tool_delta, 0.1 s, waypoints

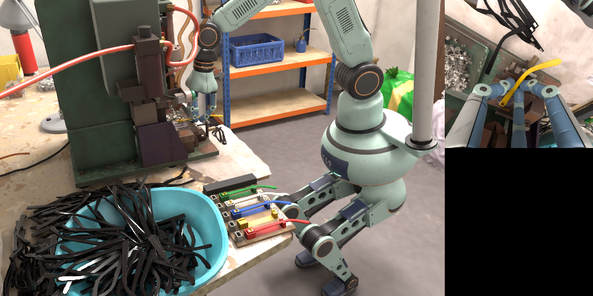R -87 501 1086, -15 99 -4, 39 2 -92, 8, tips 0 -16 148, 9 5 146, -9 5 147. Base. Camera 593, -1 49 87, 100 3 0

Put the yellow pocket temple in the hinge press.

R498501504502499501496t500502499i500498500m501499499 B500500500
